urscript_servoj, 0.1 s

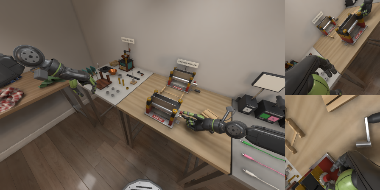R joints 77 76 -107 114 102 -12 129, 472 -211 77, 50 87 0, 23 -13 -97, 16, tips 16 26 124, 15 69 125, 6 44 74, -10 40 66, -21 39 59. L joints 102 75 -87 104 110 -69 -22, 452 307 232, 0 0 -100, -64 77 0, 36, tips 15 -21 125, 24 -72 125, 6 -73 126, -10 -41 66, -21 -39 60. Torso joints 434. Base. Camera 105 7 549, 74 6 -67, 8 -100 0
servoj([1.3447, 1.3277, -1.8702, 1.9944, 1.7848, -0.2007, 2.2563]) # right
rq_move(213) # right
set_thumb([0.016, 0.026, 0.124]) # right
set_index([0.015, 0.069, 0.125]) # right
set_middle([0.006, 0.044, 0.074]) # right
set_ring([-0.010, 0.040, 0.066]) # right
set_little([-0.021, 0.039, 0.059]) # right
servoj([1.7838, 1.3094, -1.5114, 1.8102, 1.9206, -1.2074, -0.3782]) # left
rq_move(159) # left
set_thumb([0.015, -0.021, 0.125]) # left
set_index([0.024, -0.072, 0.125]) # left
set_middle([0.006, -0.073, 0.126]) # left
set_ring([-0.010, -0.041, 0.066]) # left
set_little([-0.021, -0.039, 0.060]) # left
set_torso([0.434])
set_base([0.000, 0.000, 0.0000])

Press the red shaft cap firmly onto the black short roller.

servoj([1.3392, 1.3349, -1.8628, 1.9950, 1.8042, -0.2060, 2.2359]) # right
rq_move(203) # right
set_thumb([0.015, 0.023, 0.124]) # right
servoj([1.7841, 1.3108, -1.5112, 1.8118, 1.9206, -1.2075, -0.3776]) # left
rq_move(158) # left
set_middle([0.006, -0.072, 0.126]) # left
set_base([0.000, 0.000, -0.0002])
